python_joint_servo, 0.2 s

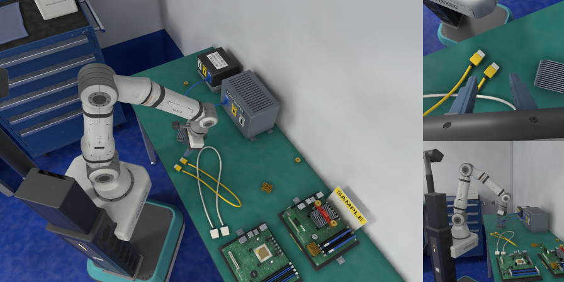R joints 60 8 124 5 68 1, 232 -265 106, -11 34 -93, 90 44 6, 44. Torso joints 424. Base. Camera -368 -507 1142, 53 12 -84, 25 -97 2
arm.servo_j([1.049, 0.143, 2.165, 0.081, 1.195, 0.009])
arm.gripper.move(0.044)
torso.move(0.424)
base.move(0.000, 0.000, 0.000)

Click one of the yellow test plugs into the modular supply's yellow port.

arm.servo_j([1.192, 0.178, 2.199, 0.202, 1.206, 0.154])
